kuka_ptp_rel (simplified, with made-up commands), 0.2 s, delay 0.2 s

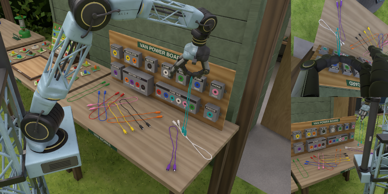R joints 22 24 28 86 -1 71 -137, 742 27 428, 2 17 -99, -78 61 9, 0, tips 0 -11 159, 30 95 176, 0 7 162, -30 94 177. Torso joints 533. Base. Camera 178 -888 985, 29 79 -54, 94 -34 1

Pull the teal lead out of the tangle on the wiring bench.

PTP_REL {A1 -0.19, A2 -0.14, A3 0.00, A4 0.23, A5 0.05, A6 -0.17, A7 0.44}
GRIP(0.3)
